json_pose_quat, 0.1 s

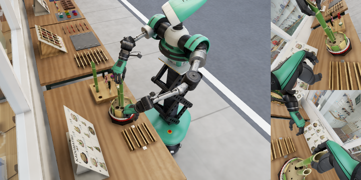R 570 92 359, 0 1 -100, 91 41 0, 19, tips 15 28 124, 23 61 126, 6 63 125, -10 43 56, -22 42 51. L 630 295 241, 2 -1 -100, -41 91 -2, 37, tips 15 -21 124, 24 -73 125, 7 -72 125, -10 -40 66, -21 -39 60. Base. Camera 1095 1007 1241, -42 -61 -67, -82 57 0
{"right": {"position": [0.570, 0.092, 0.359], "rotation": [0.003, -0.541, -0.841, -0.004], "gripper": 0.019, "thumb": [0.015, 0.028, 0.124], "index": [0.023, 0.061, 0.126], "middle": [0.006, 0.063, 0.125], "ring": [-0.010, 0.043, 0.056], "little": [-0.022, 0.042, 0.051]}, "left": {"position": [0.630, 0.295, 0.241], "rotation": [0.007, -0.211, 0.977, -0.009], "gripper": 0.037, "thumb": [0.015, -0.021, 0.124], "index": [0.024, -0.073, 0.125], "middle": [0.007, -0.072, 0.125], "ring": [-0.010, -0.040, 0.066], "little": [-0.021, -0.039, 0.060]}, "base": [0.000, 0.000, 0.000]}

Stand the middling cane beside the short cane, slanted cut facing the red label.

{"right": {"position": [0.570, 0.090, 0.357], "gripper": 0.004, "thumb": [0.017, 0.049, 0.117], "index": [0.022, 0.050, 0.122], "middle": [0.005, 0.054, 0.121], "ring": [-0.011, 0.043, 0.056], "little": [-0.021, 0.041, 0.051]}, "left": {"index": [0.024, -0.072, 0.126]}}
